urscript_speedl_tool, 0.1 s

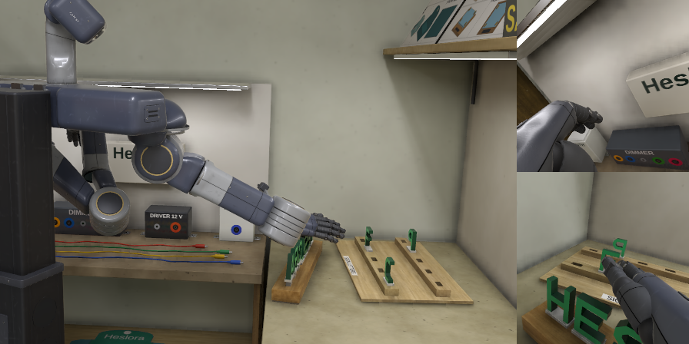R 155 518 1658, 20 83 52, 96 -26 4, 30, tips 56 104 74, 27 144 96, 4 154 102, -18 145 97, -40 123 85. L -474 281 1697, -4 92 39, 48 36 -80, 96, tips 15 12 123, 21 -106 124, 4 -106 125, -13 -107 122, -28 -104 102. Base. Camera 1462, 1 19 98, 100 -3 0

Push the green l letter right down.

speedl(in_tool([-0.156, -0.049, -0.136, -0.04, -0.03, 0.07]), a=5) # right
rq_move(177) # right
set_thumb([0.000, 0.000, 0.000]) # right
set_index([0.000, 0.000, 0.000]) # right
set_middle([0.000, 0.000, 0.000]) # right
set_ring([0.000, 0.000, 0.000]) # right
set_little([0.000, 0.000, 0.000]) # right
speedl(in_tool([-0.009, 0.000, -0.004, 0.00, 0.00, 0.00]), a=5) # left
rq_move(0) # left
set_thumb([0.000, 0.000, 0.000]) # left
set_index([0.000, 0.000, 0.000]) # left
set_middle([0.000, 0.000, 0.000]) # left
set_ring([0.000, 0.000, 0.000]) # left
set_little([0.000, 0.000, 0.000]) # left
set_base([0.000, 0.000, 0.00])
